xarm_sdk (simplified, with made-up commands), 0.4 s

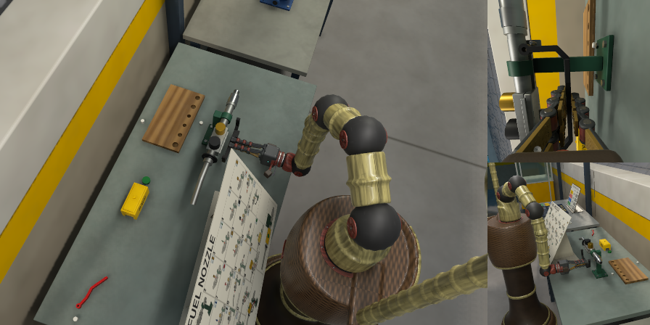R 464 -398 81, 100 -7 1, 1 -1 -100, 7. Base. Camera 366 435 1556, 2 -46 -89, -97 -23 9
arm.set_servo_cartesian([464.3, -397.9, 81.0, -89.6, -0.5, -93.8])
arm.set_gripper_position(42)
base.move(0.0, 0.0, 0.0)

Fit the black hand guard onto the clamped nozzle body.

arm.set_servo_cartesian([467.9, -402.7, 82.0, -90.2, -0.3, -93.7])
arm.set_gripper_position(1)
base.move(0.1, 0.1, 0.0)
